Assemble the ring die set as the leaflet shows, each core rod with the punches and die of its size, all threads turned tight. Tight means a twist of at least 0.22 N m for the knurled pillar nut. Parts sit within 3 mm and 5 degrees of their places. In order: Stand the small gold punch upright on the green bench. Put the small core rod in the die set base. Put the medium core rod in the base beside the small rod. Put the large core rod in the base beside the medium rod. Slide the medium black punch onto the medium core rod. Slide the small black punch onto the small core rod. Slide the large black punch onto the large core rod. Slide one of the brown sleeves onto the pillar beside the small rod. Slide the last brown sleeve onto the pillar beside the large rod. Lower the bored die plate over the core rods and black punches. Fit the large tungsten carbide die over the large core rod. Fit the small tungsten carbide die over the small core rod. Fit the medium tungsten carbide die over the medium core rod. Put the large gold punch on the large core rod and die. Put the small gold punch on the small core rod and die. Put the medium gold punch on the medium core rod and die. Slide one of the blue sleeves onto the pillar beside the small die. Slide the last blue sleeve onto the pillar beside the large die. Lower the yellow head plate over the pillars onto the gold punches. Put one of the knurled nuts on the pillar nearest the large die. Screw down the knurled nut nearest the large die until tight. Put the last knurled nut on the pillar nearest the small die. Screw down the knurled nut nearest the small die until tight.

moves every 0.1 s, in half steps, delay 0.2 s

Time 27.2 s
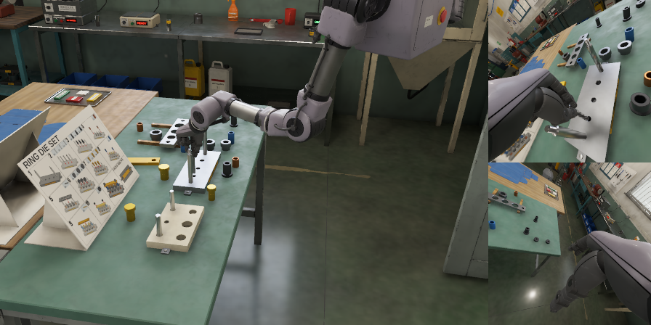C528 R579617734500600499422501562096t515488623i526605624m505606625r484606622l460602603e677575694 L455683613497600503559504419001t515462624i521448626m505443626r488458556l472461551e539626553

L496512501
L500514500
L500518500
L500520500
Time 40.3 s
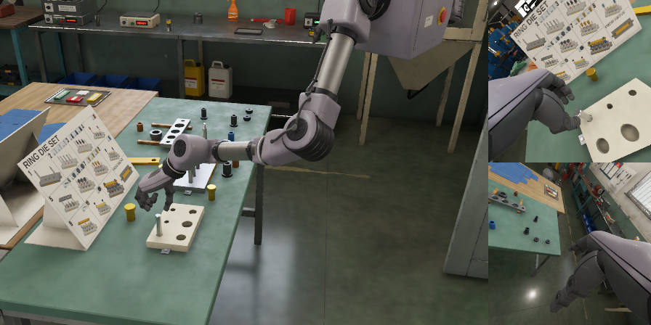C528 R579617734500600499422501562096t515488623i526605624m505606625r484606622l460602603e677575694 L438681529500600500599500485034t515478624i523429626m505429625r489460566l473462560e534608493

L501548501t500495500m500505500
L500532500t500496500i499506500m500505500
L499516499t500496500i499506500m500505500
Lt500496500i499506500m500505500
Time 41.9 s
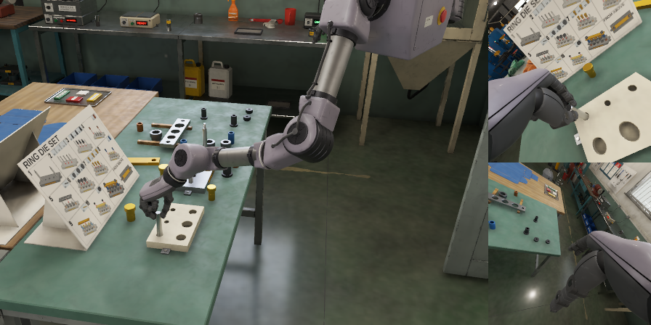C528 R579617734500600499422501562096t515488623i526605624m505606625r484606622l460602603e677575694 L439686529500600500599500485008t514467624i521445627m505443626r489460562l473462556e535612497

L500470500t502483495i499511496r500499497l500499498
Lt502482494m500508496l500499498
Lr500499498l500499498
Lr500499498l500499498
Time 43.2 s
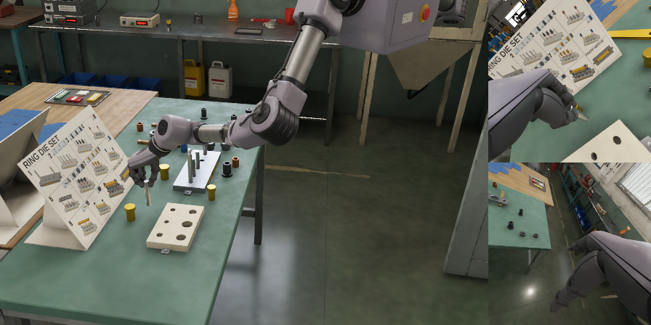C528 R590617748500600499431500572096t515488623i526605624m505606625r484606622l460602603e682575695 L423679563500600500596500472007t514467624i521445626m505444625r488458556l472461551e512607513

B560487426
B556488430
B550490438
B542492447
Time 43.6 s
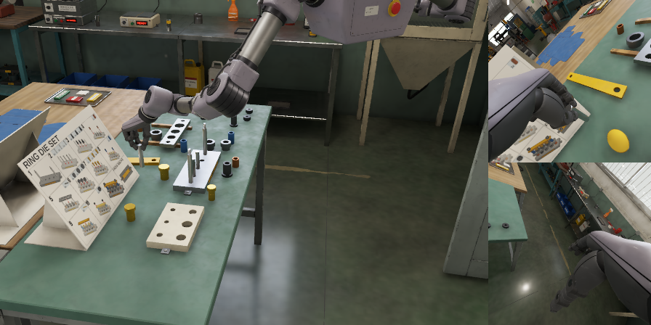C528 R611617767500600499448500586096t515488623i526605624m505606625r484606622l460602603e689575696 L407679624500600500587500451007t514467624i521445626m505444625r488458556l472461551e483607556

B532494460
B520496475
hold
hold
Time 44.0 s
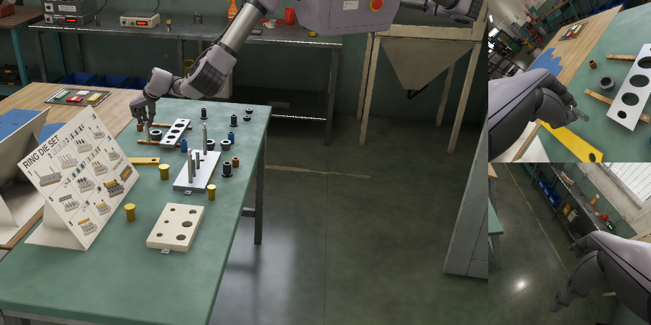C528 R628617778500600500462500593096t515488623i526605624m505606625r484606622l460602603e694575695 L405679668500600500579500438007t514467624i521445626m505444625r488458556l472461551e469607588

L499500496t504482494r500499499l500499499
hold
hold
hold
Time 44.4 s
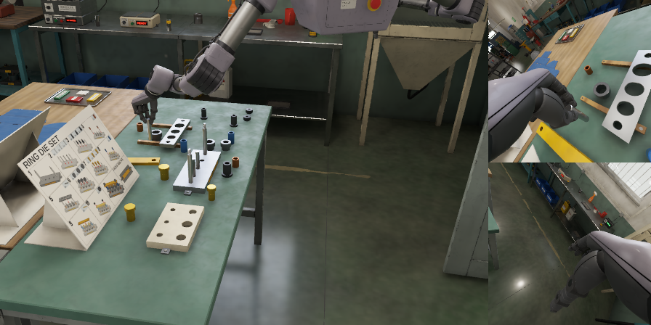C528 R630618778500600499464501593096t515488623i526605624m505606625r484606622l460602603e695575695 L405679672500600500578500437007t514467624i521445626m505444625r488458556l472460551e468607592

L503498497
L524488488
L549478473
L572480456501500501500
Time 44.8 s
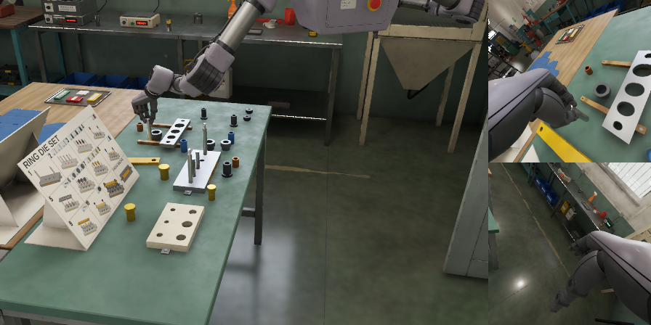C528 R630617779500600499464501593096t515488623i526605624m505606625r484606622l460602603e695575695 L405679672500600500578500437007t515467624i521445626m505444625r488457555l472460550e468607592

L586488451
L593496449
L593500449
L592502448501500501500
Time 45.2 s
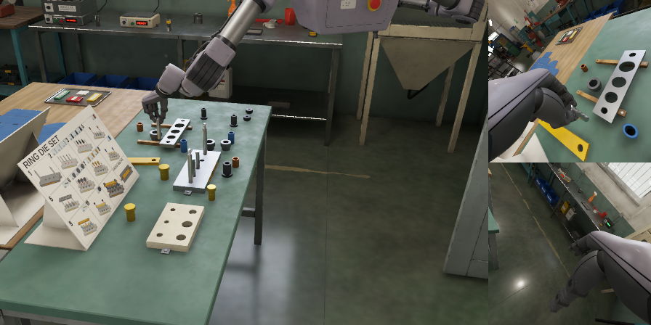C528 R630617779500600499464501593096t515488623i526605624m505606625r484606622l460602603e695575695 L416676666499600501578501437007t515467624i521445626m505444625r488457555l472460550e470600579

L592506448t501482494
L592510448
L590514449501500499500
L579516455
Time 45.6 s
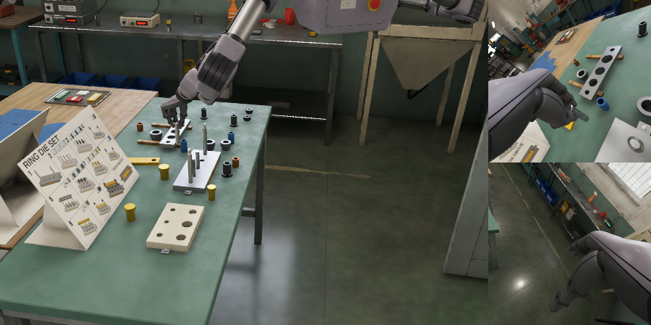C528 R630617779500600499464501593096t515488623i526605624m505606625r484606622l460602603e695575695 L437676654497600501578503437007t515467624i521445626m505444625r488457555l472460550e480596566

L570520460500500500500
L550524471
L534526481
L516518490
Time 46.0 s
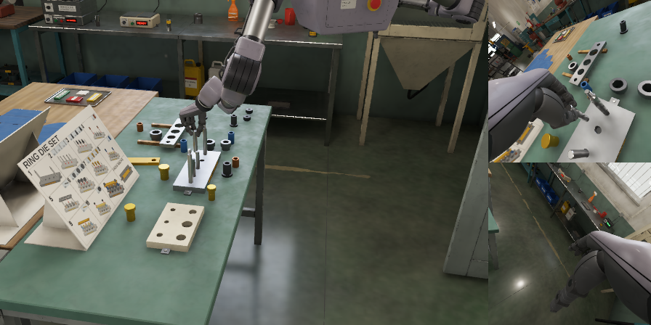C528 R630617779500600499464501593096t515488623i526605624m505606625r484606622l460602603e695575695 L454679645497600502578503437007t515467624i521445626m505444625r488457555l472460550e497596559

L506506497501500499500
hold
hold
hold
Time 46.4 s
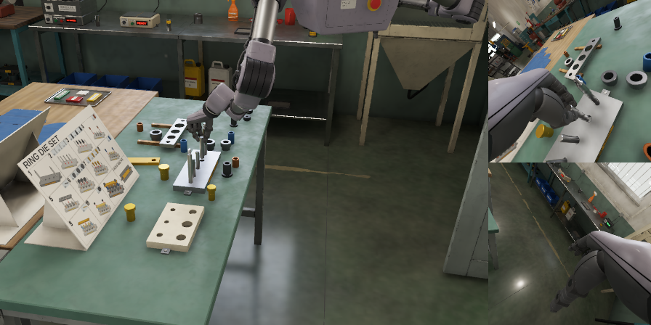C528 R630617779500600499464501593096t515488623i526605624m505606625r484606622l460602603e695575695 L459683642497600502578503438007t514467624i521445626m505444625r488457555l472460550e505597558

L499506501
L497510503503500500500
L500510503
L500508500
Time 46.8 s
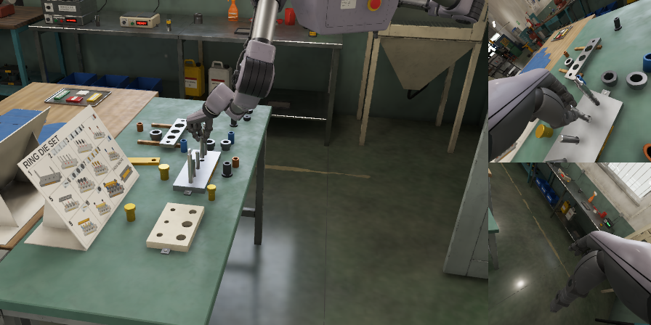C528 R630617779500600499464501593096t515488623i526605624m505606625r484606622l460602603e695575695 L459683642498600502578503438007t514467624i521445626m505444625r488457555l472460550e504597559

L500510500
L499510501
L500510500
L500514500
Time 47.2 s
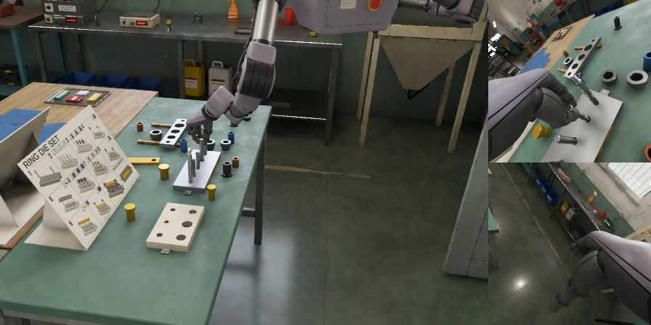C528 R630617779500600499464501593096t515488623i526605624m505606625r484606622l460602603e695575695 L459686642498600503578504438007t514467624i521445626m505444625r488457555l472460550e505599560

L500518500
L500518500
L500514500
hold
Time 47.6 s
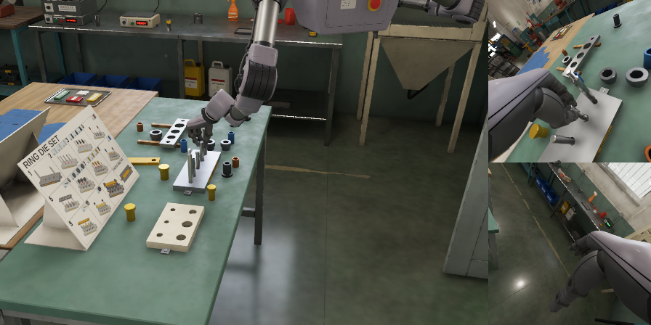C528 R630617779500600499464501593096t515488623i526605624m505606625r484606622l460602603e695575695 L459688643498600503578504438007t514467624i521445626m505444625r488457555l472460550e507601561

hold
hold
L500500497t501491498i500506498m500504498
L499498499t501500500i500501500m500501500
L500494500t500501500i500499500m500499500
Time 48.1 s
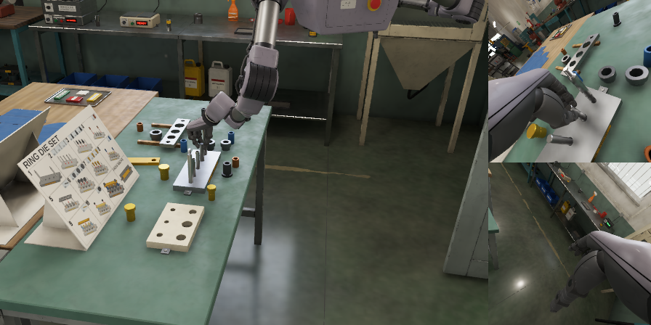C528 R630617779500600499464501593096t515488623i526605624m505606625r484606622l460602603e695575695 L459690643498600504578504438007t514467624i521445626m505444625r488457555l472460550e507601562

L500488500
L500470500t500500499i500499500m500499500
L500450503500502500500i500499500m500499500
L501426510499510501500t500504500i500495500m500495500r500500501
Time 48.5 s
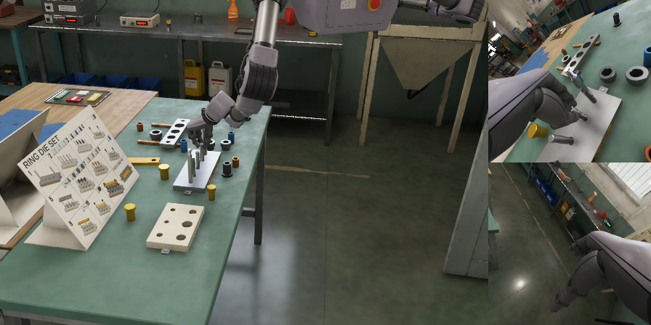C528 R630617779500600499464501593096t515488623i526605624m505606625r484606622l460602603e695575695 L459689643498600503578504438011t515470625i521444626m505442626r488457555l472460550e507601561

L507412521500518500500t500508500i501488500m500491499r500502505l500501504
L512414544500528500500t500510501i501486500m500489500r500501505l500501505
L519430565499534499500t500510500i501487499m500489500r500501505l500501505
L524450585499538499500t500510500i501490499m500490500r500501505l500501504
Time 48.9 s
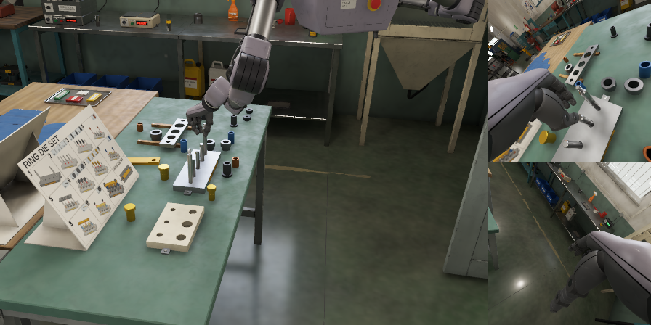C528 R630617779500600499464501593096t515488623i526605624m505606625r484606622l460602603e695575695 L459675645498600503574504433019t515473624i522439626m505438625r488457557l472460551e498592556

L526470594499538499500t500506500r500501505l500501504
L529486600499538499500t500502500r500501504l500501503
L531498601497538500500t500499500
L529508602499540501500
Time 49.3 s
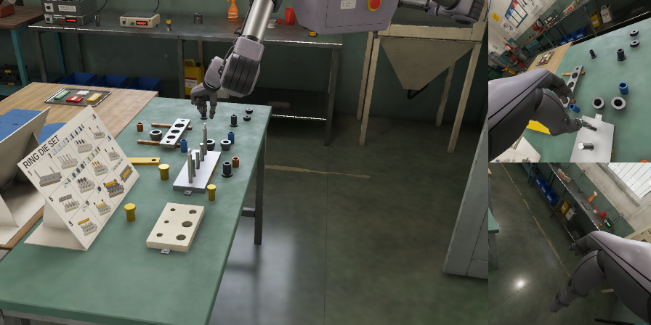C528 R630617779500600499464501593096t515488623i526605624m505606625r484606622l460602603e695575695 L464664661499600503554503416044t515484624i523424626m505425625r489459564l473462558e496598561

L529516602500540500500
L529522600500540500500t500499500
L529524600499540499500
L529528597499538499500
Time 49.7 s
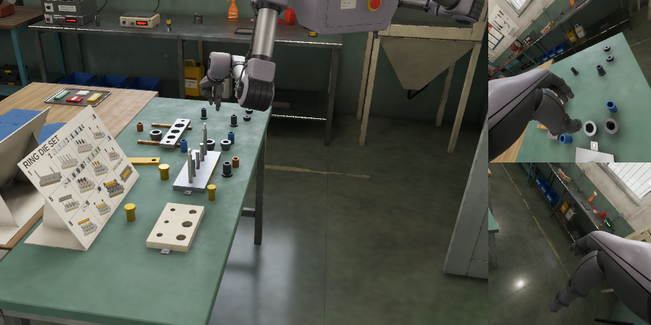C528 R630617779500600499464501593096t515488623i526605624m505606625r484606622l460602603e695575695 L470665681500600502530502404045t515483624i523424626m505424625r489460566l473462559e507617582

L528534598500538500500
L526538597499538501500
L526540594499538501500
L525544592500538500500
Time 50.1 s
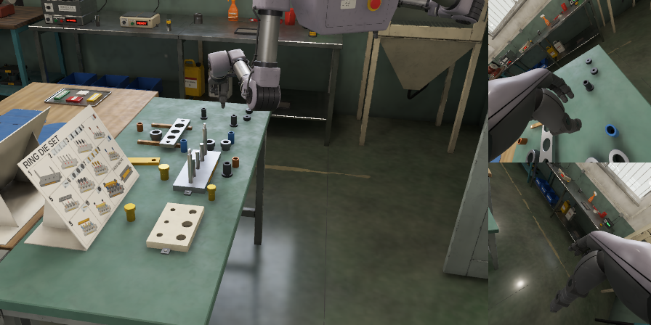C528 R630617779500600499464501593096t515488623i526605624m505606625r484606622l460602603e695575695 L476671702500600501502501400044t515483624i523423626m505424625r489460566l473462559e512627606

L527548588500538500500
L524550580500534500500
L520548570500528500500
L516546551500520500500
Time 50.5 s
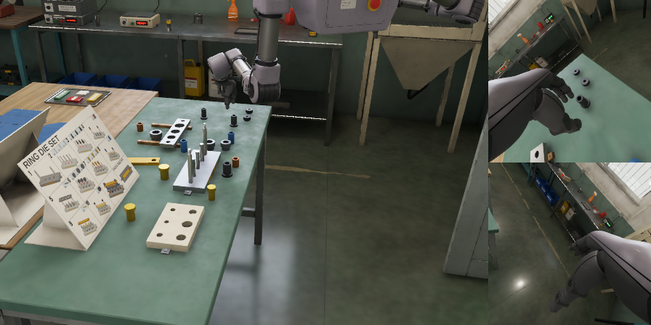C528 R630617779500600499464501593096t515488623i526605624m505606625r484606622l460602603e695575695 L482681721500600500474500403044t515483624i523424626m505424625r489460566l473462559e513629629

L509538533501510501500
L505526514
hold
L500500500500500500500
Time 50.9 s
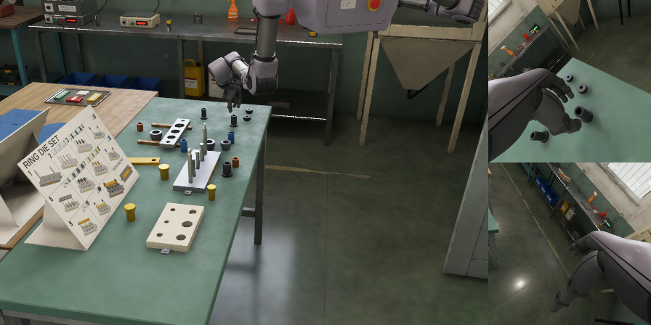C528 R630617779500600499464501593096t515488623i526605624m505606625r484606622l460602603e695575695 L485690733500600500460500408044t515483624i523423626m505424625r489460566l473462559e512627643

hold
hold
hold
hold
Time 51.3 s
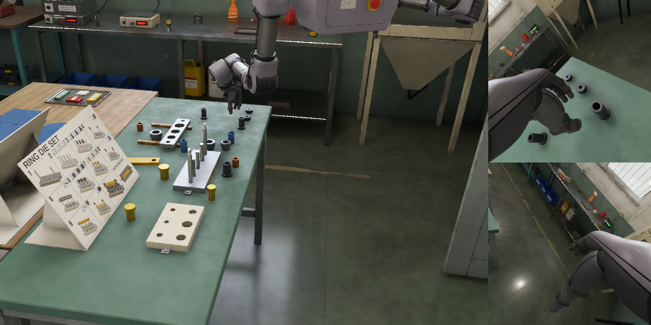C528 R630617779500600499464501593096t515488623i526605624m505606625r484606622l460602603e695575695 L485691733500600500460500408044t515483624i523424626m505424625r489460566l473462559e512627644

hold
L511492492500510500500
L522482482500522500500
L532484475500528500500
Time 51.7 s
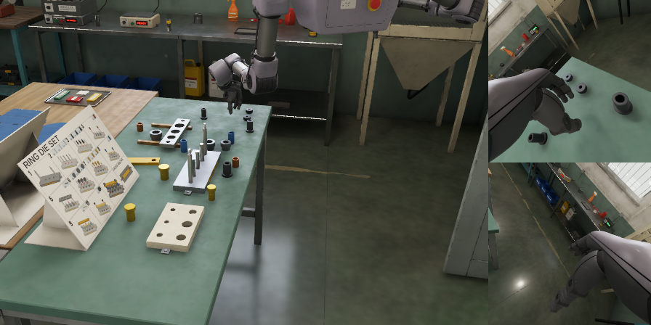C528 R630617779500600499464501593096t515488623i526605624m505606625r484606622l460602603e695575695 L485691733500600500460500408044t515483624i523424626m505424625r489460566l473462559e512627643

L534490472500532500500
L537496472500534500500
L536500471499532499500
L536504471499532499500
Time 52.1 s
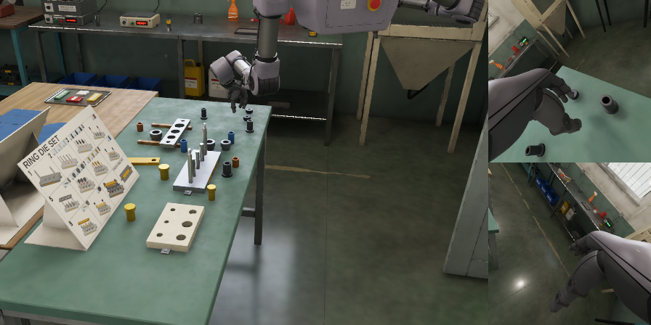C528 R630617779500600499464501593096t515488623i526605624m505606625r484606622l460602603e695575695 L491688729500600500444500417044t515483624i523423626m505424625r489460566l473462559e514628641

L536506471499532499500
L533514477500528500500
L526518481500522500500
L514514489499514499500
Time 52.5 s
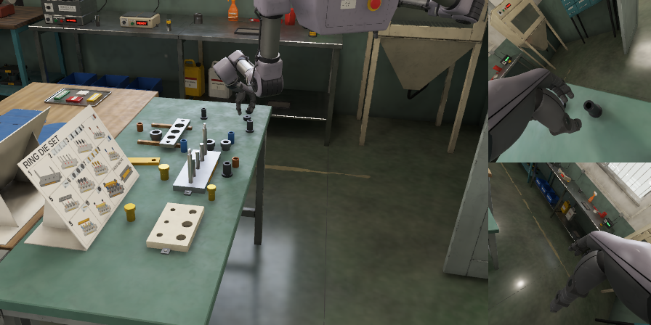C528 R630617779500600499464501593096t515488623i526605624m505606625r484606622l460602603e695575695 L497688723500600500428500431044t515483624i523424626m505424625r489460566l473462559e516628639

hold
hold
hold
hold
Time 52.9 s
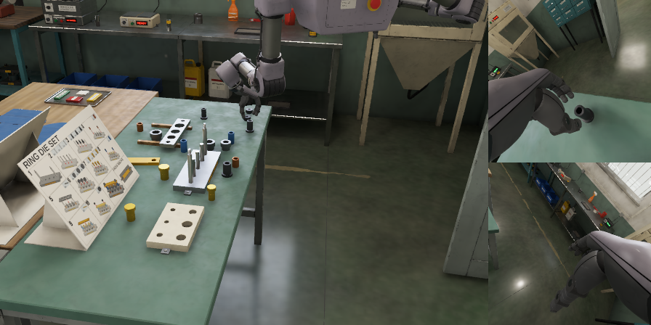C528 R630617779500600499464501593096t515488623i526605624m505606625r484606622l460602603e695575695 L502691720500600500419500441044t515483624i523424626m505424625r489460566l473462559e518628640

L503524497t500496500i500504500m500503500
L504544496t500495500i499505500m500505500
L504544496t500495500i499505500m500505500
L501530499t500496500i499506500m500505500
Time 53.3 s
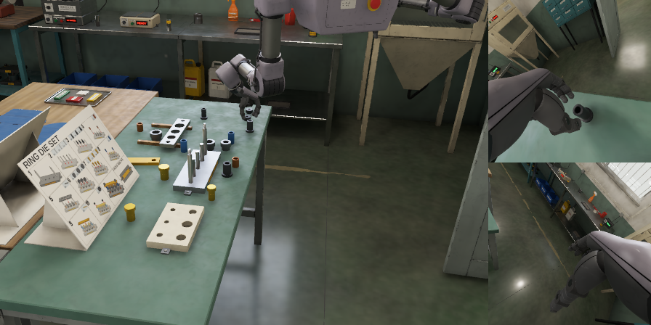C528 R630617779500600499464501593096t515488623i526605624m505606625r484606622l460602603e695575695 L502694720500600500419500441040t515481624i523426626m505425625r489460566l473462559e518628640

L500516500t500496500i499506500m500505500
L500506500t500496500i499506500m500505500
Lt500496500i499506500m500505500
Lt500495500i499506500m500505500
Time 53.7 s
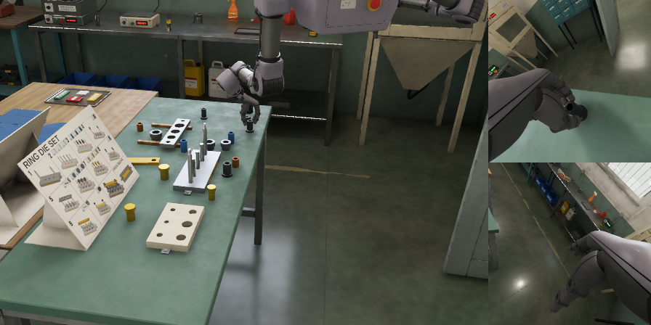C528 R630617779500600499464501593096t515488623i526605624m505606625r484606622l460602603e695575695 L503700719500600500419500441028t515476624i522433626m505432625r489460566l473462559e517628641

Lt500495500i500501500m500505500
L500500500t501500500m500505500
Lt501494498i500506498m500502499
L500500500t502483495i499512497m500507497r500500497l500500498
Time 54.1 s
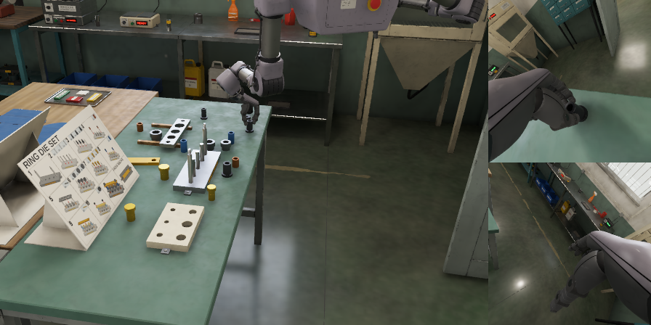C528 R630617779500600499464501593096t515488623i526605624m505606625r484606622l460602603e695575695 L503700719500600500419500441021t515473625i522436626m505437626r489460566l473462559e517628641

L500494500t502477492i499513496m500509495
L500486500t502478493r500500497l500500497
L499468499500496500500t502478493i499513496m500509496r500500497
L496452493500492500500m500510496l500500498
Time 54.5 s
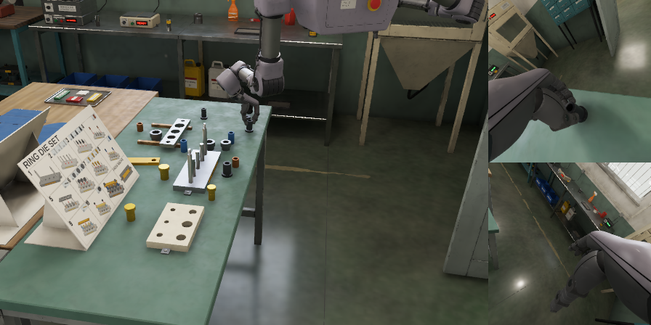C528 R630617779500600499464501593096t515488623i526605624m505606625r484606622l460602603e695575695 L503699719500600500419500441018t515471624i522438626m505438625r489460563l473462557e517628640

L489440480500482500500t503476492i499514496r500500497l500500498
L485438470500472500500t504473491i499515495m500512495r500499497l500500498
L482446461500466500500t505471489i499516494m500513494l500499498
L480452459500462500500r500499497l500499498
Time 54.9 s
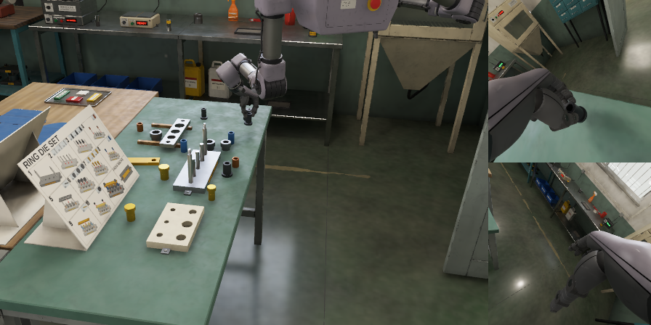C528 R630617779500600499464501593096t515488623i526605624m505606625r484606622l460602603e695575695 L501689717500600500425500434017t514471624i522438626m505438625r489460560l473462555e519628636

L478460457500462500500l500499498
L477462456500462500500i499517494r500499498l500499498
L475466454500464500500
L474468453500464500500
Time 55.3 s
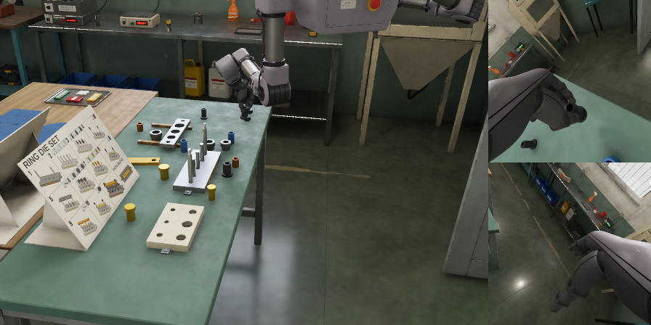C528 R630617779500600499464501593096t515488623i526605624m505606625r484606622l460602603e695575695 L497679708500600500445500416017t514470624i522438626m505438625r488458557l473461552e521629622

L474470450500462500500
L476472449500462500500
L477474450500464500500
L474476450500464500500
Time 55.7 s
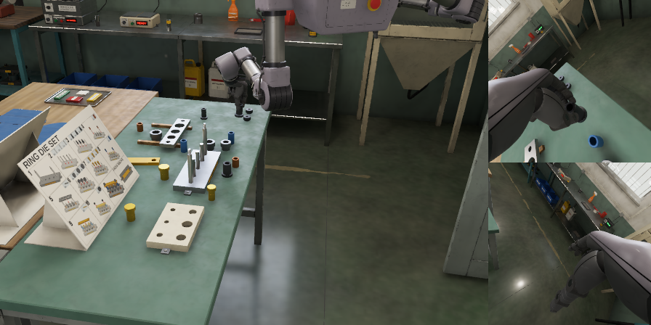C528 R630617779500600499464501593096t515488623i526605624m505606625r484606622l460602603e695575695 L492673698500600500470500405017t514470624i522438626m505438625r488458556l472460551e521627607

L473476449499462501500
L474478447499462501500
L474480447500462500500
L473480446500462500500
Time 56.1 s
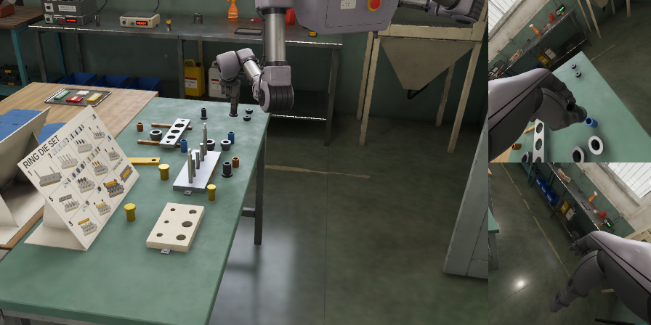C528 R630617779500600499464501593096t515488623i526605624m505606625r484606622l460602603e695575695 L487668688500600500493500400017t514470624i522438626m505438625r488458556l472460551e521623594

L471480444500462500500
L473484446499464501500
L473486446499464501500
L471486444500462500500
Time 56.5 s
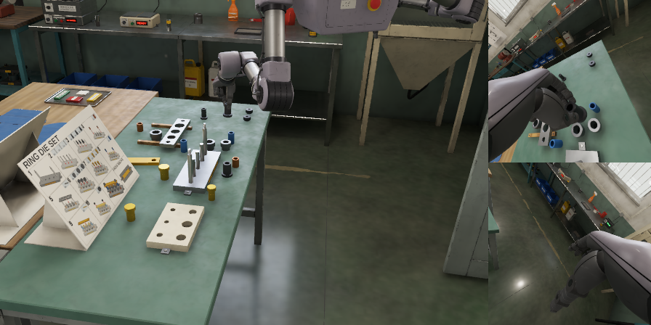C528 R630617779500600499464501593096t515488623i526605624m505606625r484606622l460602603e695575695 L481664676501600500524500403017t514470624i522438626m505438625r488458556l472460551e520617580

L473486446501462501500
L471488444499460501500
L471492444499462501500
L471492444500462500500
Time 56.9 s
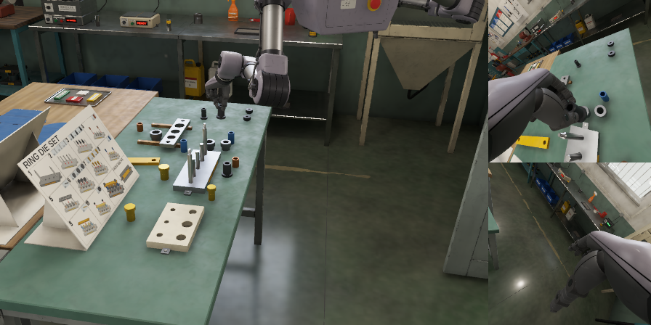C528 R630617779500600499464501593096t515488623i526605624m505606625r484606622l460602603e695575695 L475661664500600500549500413017t514470624i522438626m505438625r488458556l472460551e516609568

L470494443500462500500
L471498441499462501500
L471500444499462501500
L471502444500462500500
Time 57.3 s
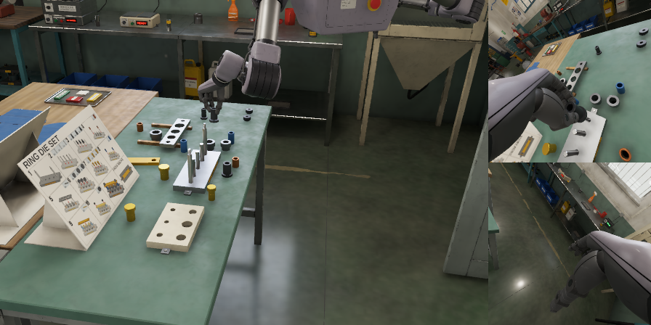C528 R630617779500600499464501593096t515488623i526605624m505606625r484606622l460602603e695575695 L469659653500600500571500429017t514470624i522438626m505438625r488458556l472460551e509598558

L471506444500462500500
L471510444499462501500
L473516446499460501500
L475518451500464500500
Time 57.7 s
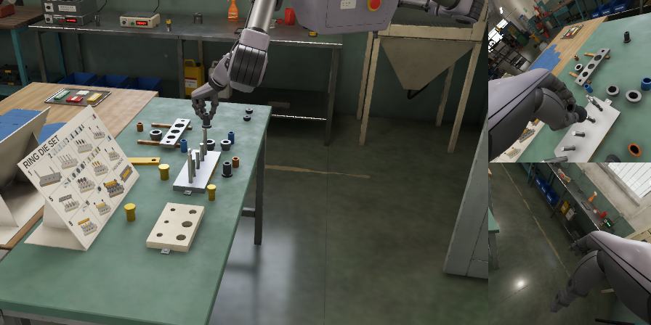C528 R630617779500600499464501593096t515488623i526605624m505606625r484606622l460602603e695575695 L463660641500600500587500451017t514470624i522438626m505438625r488458556l472460551e499587552

L484514469500476500500
hold
L500500500
hold
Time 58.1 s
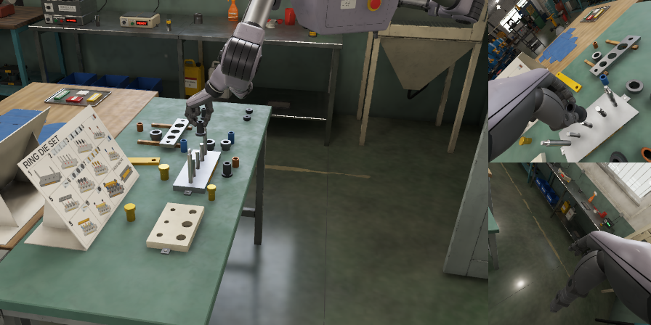C528 R630617779500600499464501593096t515488623i526605624m505606625r484606622l460602603e695575695 L459663633500600500595500470017t514470624i522438626m505438625r488458556l472460551e495583551

hold
hold
Lt506472489i499518493r500499500l500499500
L501500499
hold
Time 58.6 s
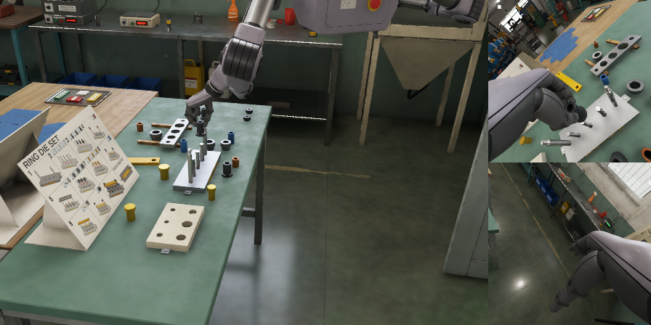C528 R630617779500600499464501593096t515488623i526605624m505606625r484606622l460602603e695575695 L459664633500600500595500470017t514470624i522438626m505438625r488458556l472460551e495583551

hold
hold
L492520486500486500500
L485540470500474500500
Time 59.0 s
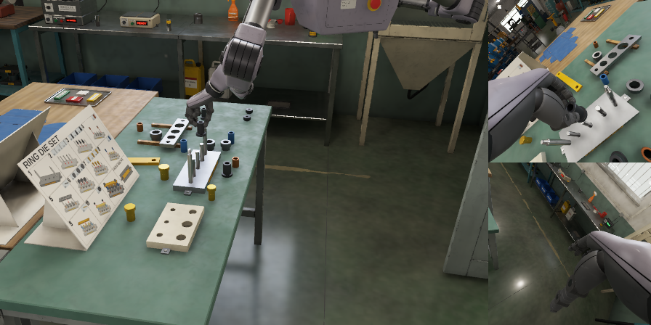C528 R630617779500600499464501593096t515488623i526605624m505606625r484606622l460602603e695575695 L459664633500600500595500470017t516471624i522438626m505439625r488457556l472459551e496583551

L488550473500476500500
L492546483500486500500
L497528494500494500500
hold
